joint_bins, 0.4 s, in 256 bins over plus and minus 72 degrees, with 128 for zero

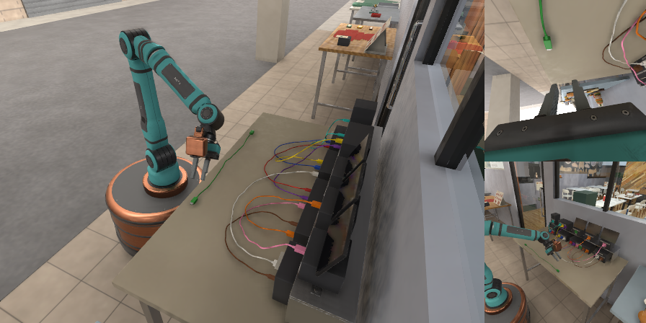R joints 35 -9 120 -52 52 85, 456 -439 125, -2 -74 -68, 100 -3 1, 27. Camera 773 -1183 783, -17 79 -60, 98 22 1

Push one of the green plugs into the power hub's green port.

126 129 131 127 135 139 62
